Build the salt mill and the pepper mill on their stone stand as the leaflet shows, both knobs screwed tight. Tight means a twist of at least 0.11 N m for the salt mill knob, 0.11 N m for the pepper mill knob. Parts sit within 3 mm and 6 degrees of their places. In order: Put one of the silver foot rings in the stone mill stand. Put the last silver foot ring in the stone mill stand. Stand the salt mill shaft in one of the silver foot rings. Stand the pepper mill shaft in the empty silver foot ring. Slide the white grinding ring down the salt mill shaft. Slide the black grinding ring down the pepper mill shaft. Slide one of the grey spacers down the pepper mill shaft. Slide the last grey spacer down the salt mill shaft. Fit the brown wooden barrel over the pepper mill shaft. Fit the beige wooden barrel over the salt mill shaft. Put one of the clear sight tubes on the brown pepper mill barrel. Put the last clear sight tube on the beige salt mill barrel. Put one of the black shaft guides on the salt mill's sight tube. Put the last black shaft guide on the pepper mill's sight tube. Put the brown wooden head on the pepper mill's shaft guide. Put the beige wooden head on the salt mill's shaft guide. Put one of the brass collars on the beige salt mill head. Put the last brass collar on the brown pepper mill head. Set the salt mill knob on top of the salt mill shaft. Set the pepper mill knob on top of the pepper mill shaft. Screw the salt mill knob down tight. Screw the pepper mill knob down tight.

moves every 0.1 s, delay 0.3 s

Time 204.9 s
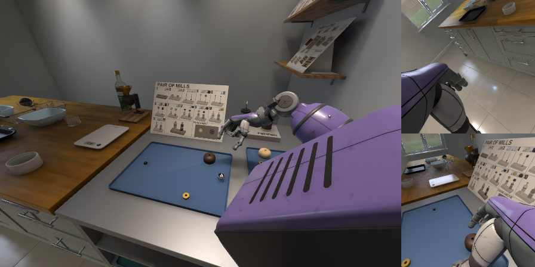C531 R527575360448577463443500582044t516506624i515587625m506543574r490540566e602559297 L378551166500600500578500438096t515512623i521394624m504394625r487393622e433561125 E448531

E426475
E420473
E437479
hold
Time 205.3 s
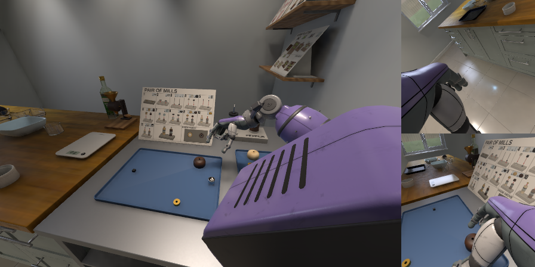C527 R505576362454577456430500572044t516506624i515587625m506543574r490540566e589561311 L389553147500600500587500451096t515512623i521394624m504394625r487393622e450562115 E439528

hold
hold
hold
hold
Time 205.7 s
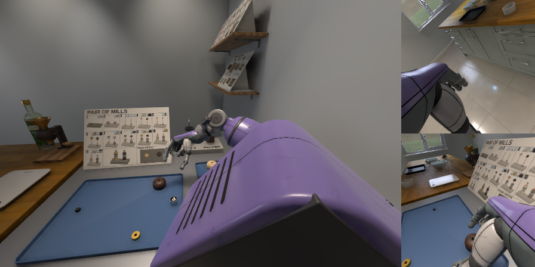C523 R476578359465577447417500555044t516506624i515587625m506543574r490540566e569563327 L408554124500600500596500471096t515512623i521394624m504394625r487393622e475564106 E427524

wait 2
R498503503
R496507507500501500500
R493513513500504500500
R491519518500508500500
R490522520500511500500
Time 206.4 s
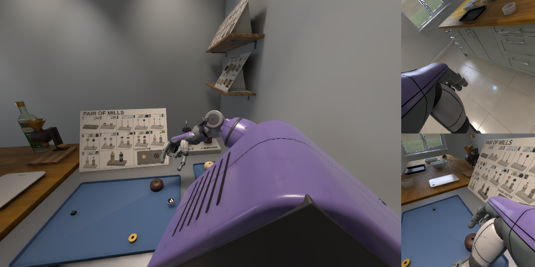C523 R475578359465577447416500555044t516506624i515587625m506543574r490540566e568563328 L409555123500600500596500471096t515512623i521394624m504394625r487393622e475564106 E427524

R489523521500512500500
R489522518500511501500
R490519512500510501500
R490518505500508500500
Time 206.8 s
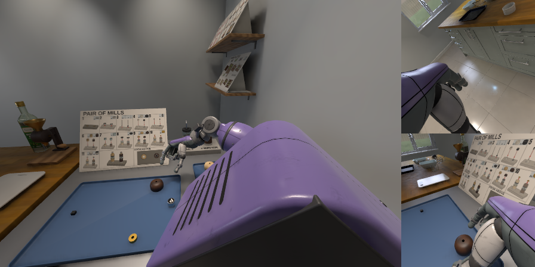C523 R471586366460577450422500563044t516506624i515587625m506543574r490540566e566563329 L409555123500600500596500471096t515512623i521394624m504394625r487393622e475564106 E427524

R490517499500506500500
R492513496
R496508497e501498500
R498504498
